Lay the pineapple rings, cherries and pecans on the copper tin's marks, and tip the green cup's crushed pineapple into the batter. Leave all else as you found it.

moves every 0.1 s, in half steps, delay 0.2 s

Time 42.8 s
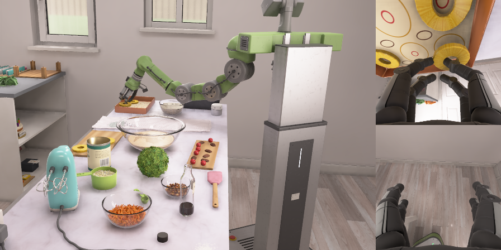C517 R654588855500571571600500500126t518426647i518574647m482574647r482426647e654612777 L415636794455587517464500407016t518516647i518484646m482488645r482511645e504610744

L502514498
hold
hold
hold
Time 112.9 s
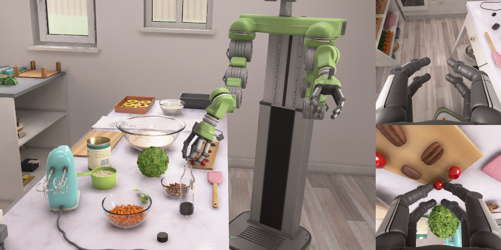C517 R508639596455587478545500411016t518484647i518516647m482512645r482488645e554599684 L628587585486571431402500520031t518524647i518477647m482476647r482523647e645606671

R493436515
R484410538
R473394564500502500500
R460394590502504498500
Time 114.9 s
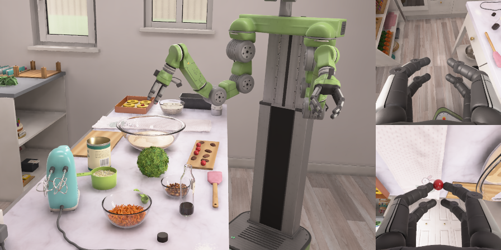C517 R460610714453588499500499400016t518484647i518516647m482512645r482488645e538610737 L628587585486571431402500520031t518524647i518477647m482476647r482523647e645606671

R461516657502528500500
R465516658502528500500
R469516659502526500500
R471516657502524502500
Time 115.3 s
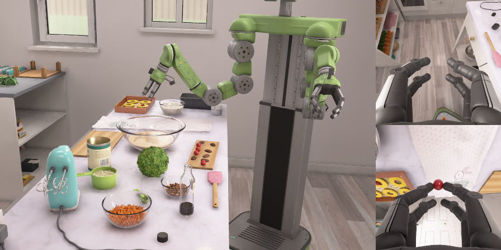C517 R452613747454588508481499402016t518484647i518516647m482512645r482488645e534612748 L627587585486571431402500520031t518524647i518477647m482476647r482523647e645606671

R472514660502524502500
R474516660502522502500
R476516660502520502500
R476516660504518503500
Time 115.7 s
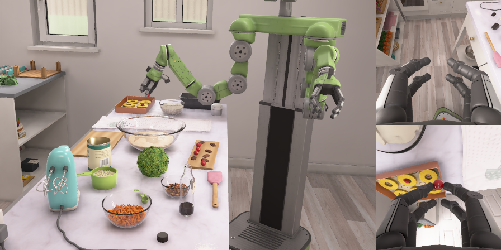C517 R446617780455588516465499406016t518484647i518516647m482512645r482488645e529614759 L627586585486571431402500520031t518524647i518477647m482476647r482523647e645606671

R477516659504516503500
R478516653504514503500
R480514641503512505500
R486510609501508504500
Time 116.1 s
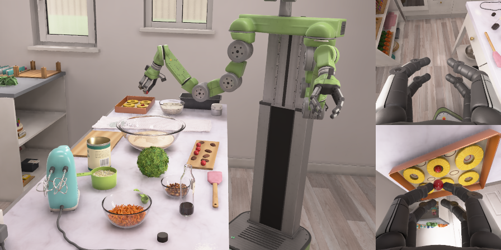C517 R441621813457588521455500411016t518484647i518516647m482512645r482488645e524612773 L627586585486571431402500520031t518524647i518477647m482476647r482523647e645606671

R492506572502504502500
R497502536
Re513478494
R502498500502502502500
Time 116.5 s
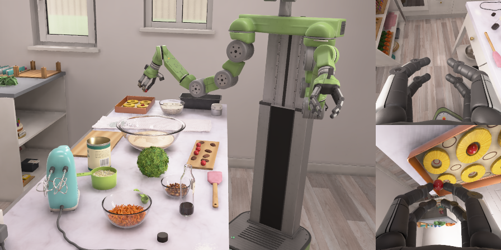C517 R438623830457587523452500412016t518484647i518516647m482512645r482488645e521609781 L627586586486571431402500520031t518524647i518477647m482476647r482523647e645606671

R502498498
hold
Re509474494
Re509474494
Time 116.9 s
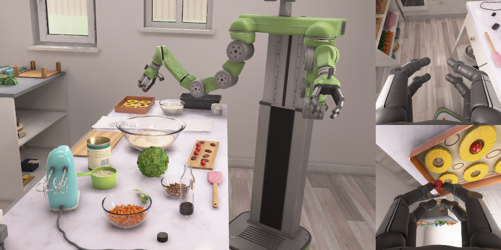C517 R438623830456586524451500413016t518484647i518516647m482512645r482488645e522609781 L627586585486571431402500520031t518524647i518477647m482476647r482523647e645606671

R504496499
R505496497
hold
Re509472494
Re509472494
Re509472494
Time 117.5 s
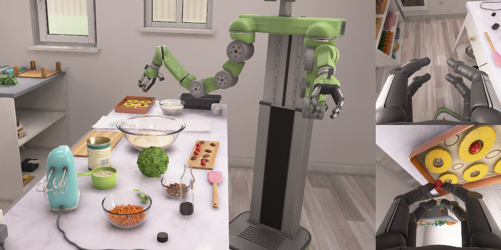C517 R438622829456586524451500413016t518484647i518516647m482512645r482488645e522610781 L627586585486571431402500520031t518524647i518477647m482476647r482523647e645606671

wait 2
R502506500
R502514498
R502528498
R502538498
R502546500500498498500
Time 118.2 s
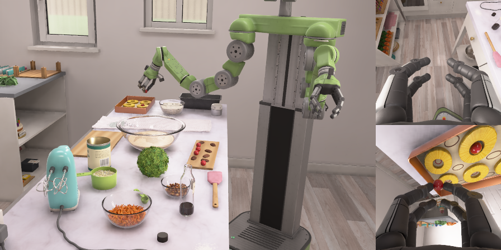C517 R438624829456586525451500413016t518485647i518516647m482512645r482488645e523611780 L627586585486571431402500520031t518524647i518477647m482476647r482523647e645606671

R502544500
R502538500500500500500
R502528498
R504518499
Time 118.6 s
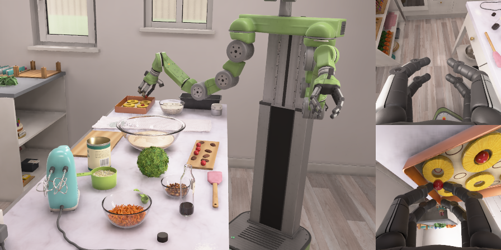C517 R438634829457587524452500412016t518485647i518516647m482512645r482488645e525615779 L627586585486571431402500520031t518524647i518477647m482476647r482523647e645606671

R504508501
hold
hold
hold
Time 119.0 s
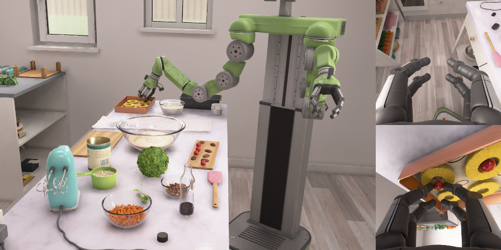C517 R438638829456587524452500412016t518484647i518516647m482512645r482488645e526616778 L627586585486571431402500520031t518524647i518477647m482476647r482523647e645606671

R502500500t500503499i500497499
Rt500499500i500499500
Ri500501500m500501500r500499500
Rt500498500i500502500m500502500r500498500
Rt500498500i500503500m500503500r500497500
Rt500497500i500503500m500504500r500496500
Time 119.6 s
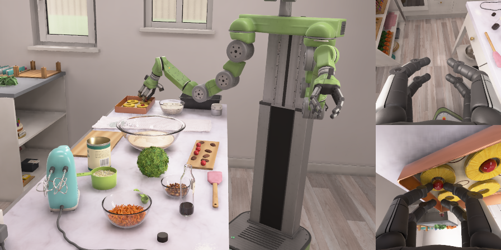C517 R438638829456587524452500412018t518483647i518517647m482512645r482488645e526616778 L627586585486571431402500520031t518524647i518477647m482476647r482523647e645606671

R502492500t500492500i500508500m500510501r500490501
R504480499i500508499
R506460491t500496499m500508501r500492501
R506444479500498500500i500502500m500504501r500496501
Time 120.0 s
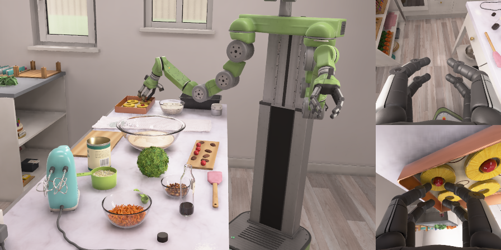C517 R438637829457587524452500412029t518477647i518522647m482519645r482481645e525615778 L627586585486571431402501520031t518524647i518477647m482476647r482523647e645606671

R511440453498494500500
R519446426498490498500i500499500
R525460397498486498500i500499500m500501500r500499500
R528472377498482498500
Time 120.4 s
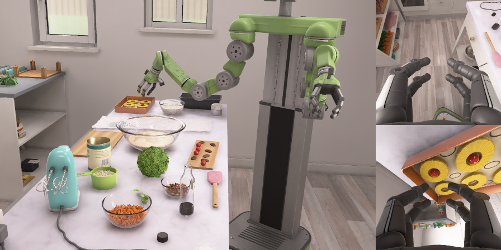C517 R440627822456587523454500411035t518475646i518526647m482524646r482476646e525613776 L627586586486571431402501520031t518524647i518477647m482476647r482523647e645606671

R530480369498480498500
R528482367498480498500
R528482367497478495500
R530482367497476495500
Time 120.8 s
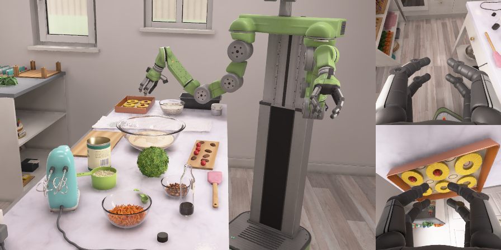C517 R445621797454587517466500406034t518475646i518525647m482525646r482475646e529616765 L627587585486571431402501520031t518524647i518477647m482476647r482523647e645606671

R530482369498474498500
R530482367498472498500
R532482368498472498500
R534484370499472496500
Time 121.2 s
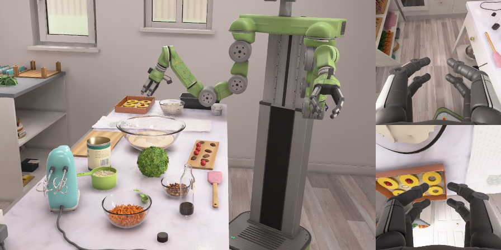C517 R450617769454588509482500402034t518475646i518525647m482525646r482475646e534616755 L627586585486571431402501520031t518524647i518477647m482476647r482523647e645606671

R536484369499470496500
R536484369496468497500
R538484371498468498500
R540484371498468498500
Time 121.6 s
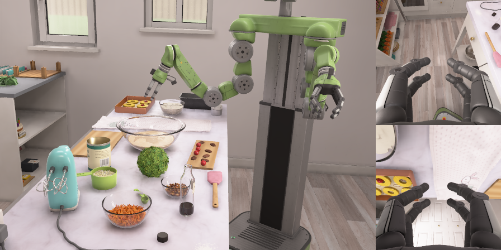C517 R457614740455589499503500400034t518475646i518525647m482525646r482475646e538613747 L627587585486571431402501520031t518524647i518477647m482476647r482523647e645606671

R542484372498468498500
R543484374498468498500
R547484375498468498500
R549484375498468498500
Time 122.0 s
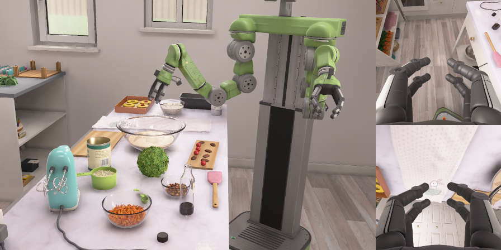C517 R465611713457590489525500403034t518475646i518525647m482525646r482475646e541610739 L628587585486571431402500520031t518524647i518477647m482476647r482523647e645606671

R551484376500468498500
R551486378500470498500
R555488378498470498500
R557490379498472498500
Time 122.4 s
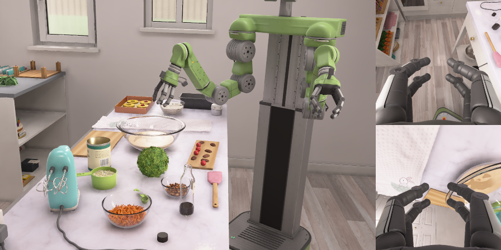C517 R475608686462591481546500411034t518475646i518525647m482525646r482475646e541606729 L628587585486571431402500520031t518524647i518477647m482476647r482523647e645606671

R557492379498472498500
R559494379500474498500
R561498379500474498500
R561500379500476498500
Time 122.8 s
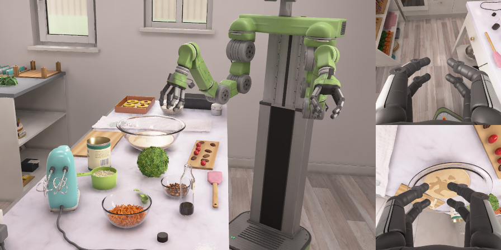C517 R486606660468591474563500422034t518475646i518525647m482525646r482475646e542602716 L628587585486571431402500520031t518524647i518477647m482476647r482523647e645606671

R561504379498478498500
R560508381498480500500
R560516383500480500500
R557526387500482500500
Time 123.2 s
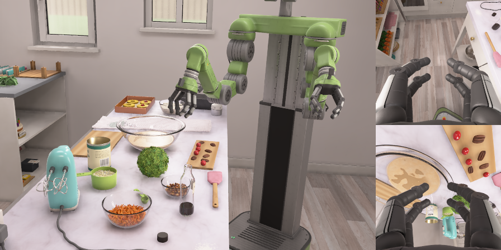C517 R499607634474592471575500433034t518475646i518525647m482525646r482475646e543600701 L628587585486571431402500520031t518524647i518477647m482476647r482523647e645606671

R556542391498484498500
R554552394498486498500
R548558401498488500500
R541554414498490500500
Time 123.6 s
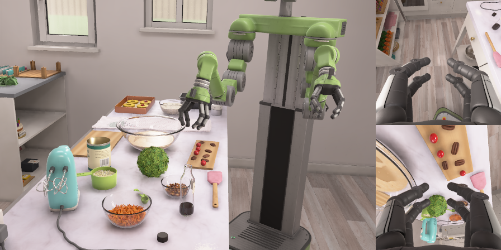C517 R511614609479593469582500443034t518475646i518525647m482525646r482475646e547598688 L628587585486571431402500520031t518524647i518477647m482476647r482523647e645606671

R530542439498494500500
R520524463
R507512485
R500504498498498500500
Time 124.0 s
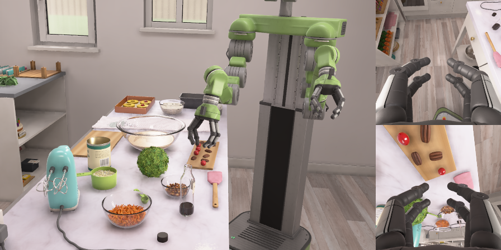C517 R519624593481593469585500448034t518475646i518525647m482525646r482475646e550594681 L628587585486571431402500520031t518524647i518477647m482476647r482523647e645606671

hold
Re502476511
Re502476511
hold
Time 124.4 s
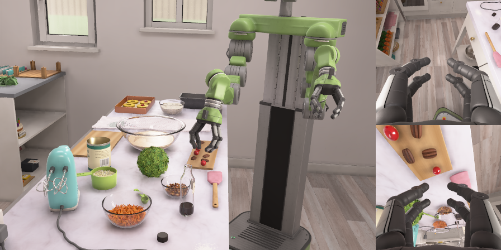C517 R519625591481593468586500449034t518475646i518525647m482525646r482475646e550594681 L628587585486571431402500520031t518524647i518477647m482476647r482523647e645606671

R499498504
R499498506
hold
hold
hold
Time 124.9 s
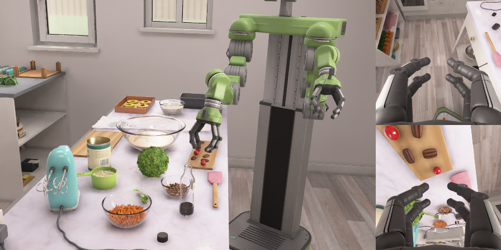C517 R519625592481593468586500449034t518475646i518525647m482525646r482475646e550594682 L628587585486571431402500520031t518524647i518477647m482476647r482523647e645606671

R498508502
R498520502498500500500
R497536504
R497546504498502502500
R497546504
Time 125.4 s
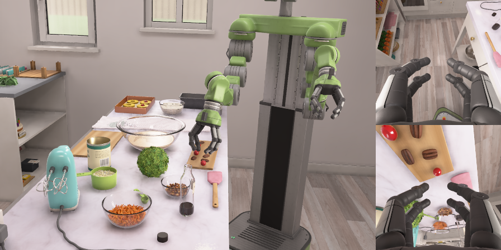C517 R519630591481593468586499449034t518475646i518525647m482525646r482475646e550596682 L628587585486571431402500520031t518524647i518477647m482476647r482523647e645606671

R500538502
R499526504
R499514504
hold
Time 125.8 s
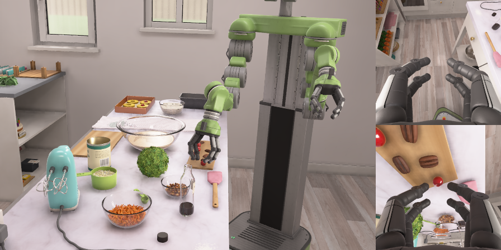C517 R518638591480593468586500448034t518475646i518525647m482525646r482475646e551599684 L628587585486571431402500520031t518524647i518477647m482476647r482523647e645606671

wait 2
R500500502t500505500i500495500m500495500r500505500
Rt500510500i500489500m500489500r500511500
Rt500511500i500488500m500489500r500511500
Rt500502500i500495499m500496499r500504499
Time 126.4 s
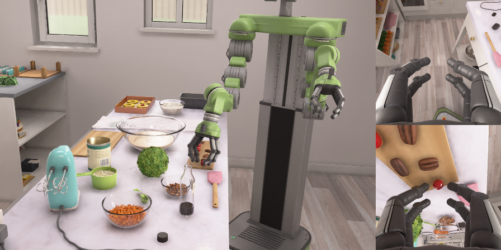C517 R518639591480592467586500448029t518478646i518523647m482523646r482477646e551600684 L628587585486571431402500520031t518524647i518477647m482476647r482523647e645606671

Rt500502499i500495498m500496498r500504498
R499500504t500504499i500493498m500495499r500505499
Rt500506499i500495499
hold
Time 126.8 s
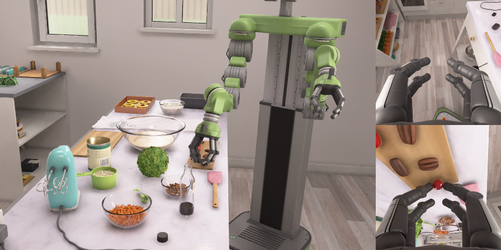C517 R518639591480592467586500448017t518483646i518516646m482515645r482485645e551600684 L628587585486571431402500520031t518524647i518477647m482476647r482523647e645606671

Rt500504499
Ri500494498
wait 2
R502496502
R501488504
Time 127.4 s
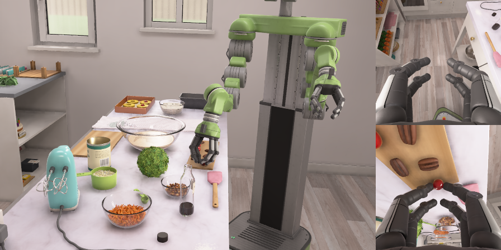C517 R518639591480592467586500448016t518484647i518516647m482510645r482490645e551600684 L628587585486571431402500520031t518524647i518477647m482476647r482523647e645606671

R499470506
R496452511
R488434528498504500500
R478422551496508501500
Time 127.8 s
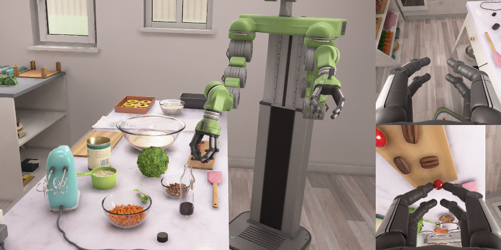C517 R518634592480592467586500448016t518484647i518516647m482510645r482490645e551599684 L628587585486571431402500520031t518524647i518477647m482476647r482523647e645606671

R466418579496514501500
R458420600494518501500
R452424611493520503500
R450432617493522503500
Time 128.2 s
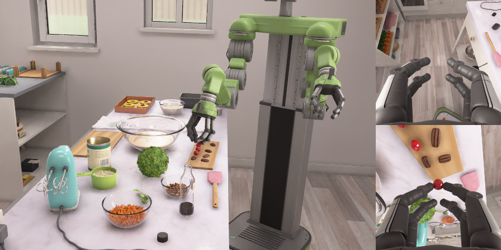C517 R512618607476591465581498441016t518484647i518516647m482510645r482490645e548602690 L628587585486571431402500520031t518524647i518477647m482476647r482523647e645606671

R448450620495524503500
R447468624495528503500
R444482628495530503500
R443492632495532503500
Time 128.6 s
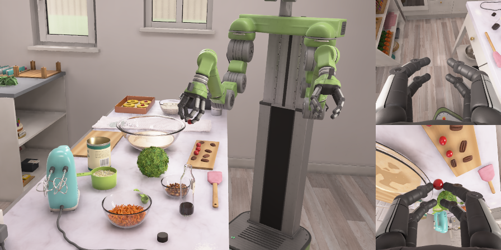C517 R501607631468588465570496428016t518484647i518516647m482510645r482490645e545606702 L628587585486571431402500520031t518524647i518477647m482476647r482523647e645606671

R441498633498534502500
R441502635498536502500
R441504633498536502500
R443510633500538502500
